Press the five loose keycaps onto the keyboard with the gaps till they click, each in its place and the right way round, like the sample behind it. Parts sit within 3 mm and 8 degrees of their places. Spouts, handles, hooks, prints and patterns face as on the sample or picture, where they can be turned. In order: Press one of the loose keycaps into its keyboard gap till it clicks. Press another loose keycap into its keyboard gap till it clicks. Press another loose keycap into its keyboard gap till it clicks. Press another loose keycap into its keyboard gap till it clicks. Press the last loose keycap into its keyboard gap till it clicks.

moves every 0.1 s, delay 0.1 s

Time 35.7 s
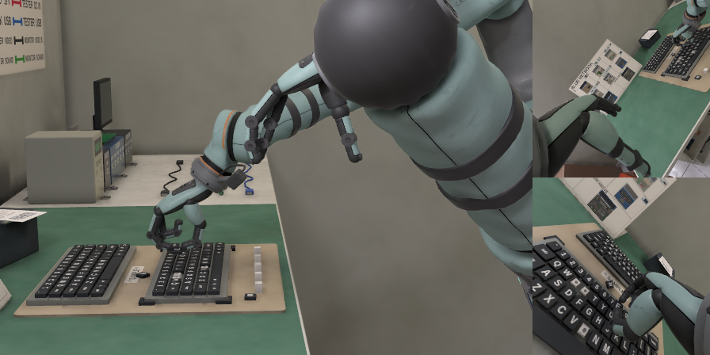C509 R467579561500600501400500501005t514526590i515551591m505537556e552515601 L511527463500600500598500482081t513510603i518411604m503410605e521498387

R504502463
R503504476500499500500
R502504488
R501503496
hold
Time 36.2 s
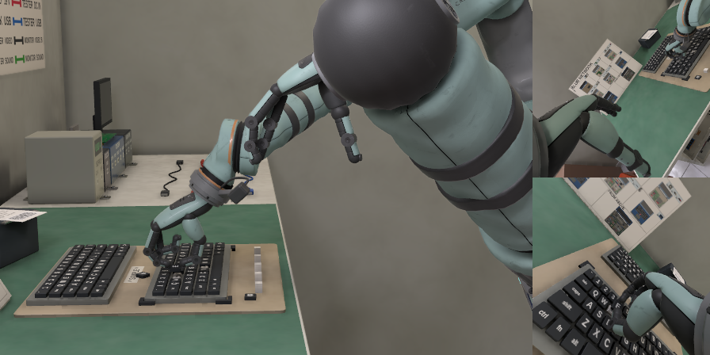C509 R468581546500600500400500499005t514526590i515551591m505537556e544514595 L511527463500600500598500482081t513510603i518411604m503410605e521498387

hold
hold
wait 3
R501499501
hold
hold
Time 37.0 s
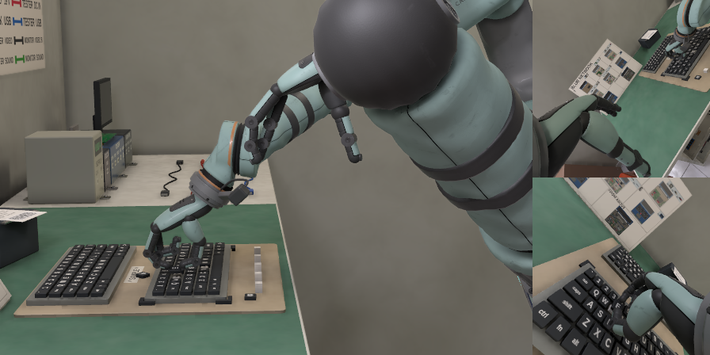C509 R468582546500600500400500499005t514526590i515551591m505537556e544514595 L511527463500600500598500482081t513510603i518411604m503410605e521498387

hold
R502500500500502500500t501505498i501495498
R502502500500504500500t501508497i501493497m500501499
R502503500500503500500m500501498
R501503500500502500500i501492497
R501502500m500500498
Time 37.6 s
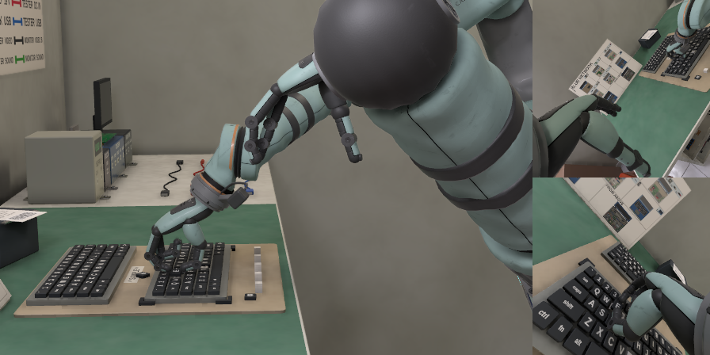C509 R468583546500600500400500503005t515526590i515551591m505537555e543515595 L511527463500600500598500482081t513510603i518411604m503410605e521498387

R501501500t501506497i501494497m500500499
Rt500502499i500498499m500500501
Rt500499500i500501500m500500501
Ri500502500
Rt500498500i500503500
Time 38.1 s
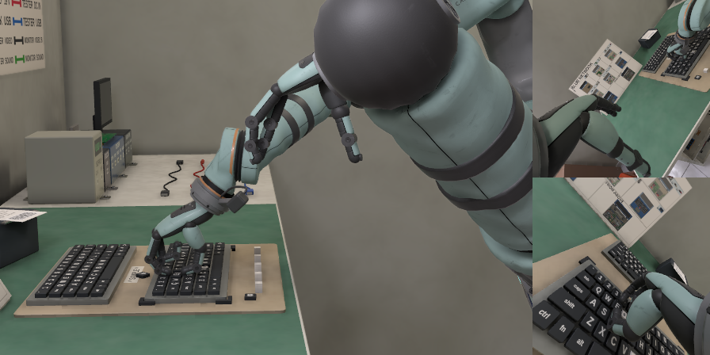C509 R468584547500600500400500504005t515526591i515550592m505537554e543515595 L511527463500600500598500482081t513510603i518411604m503410605e521498387

hold
Rt500499500
hold
Ri499502500
R501497500
R501496500t500503500i500498500m500499508
R501496500t500505500i501495500
